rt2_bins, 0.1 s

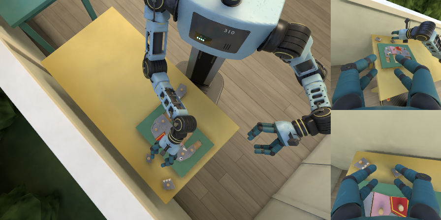R 596 -23 109, 68 -18 -71, -26 -97 0, 38, tips 19 -27 131, 19 27 131, -19 27 131, -19 -27 131. L 406 281 248, 56 -64 -52, -58 -76 30, 38, tips 19 27 131, 19 -27 131, -19 -27 131, -19 27 131. Base. Camera 571 0 976, -20 -9 -97, -38 92 -1

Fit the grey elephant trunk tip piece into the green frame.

0 133 119 122 128 127 121 169 128 128 128 128 128 128 128 128 128 128 128 128 128 128 128 128 128 128 169 128 128 128 128 128 128 128 128 128 128 128 128 128 128 128
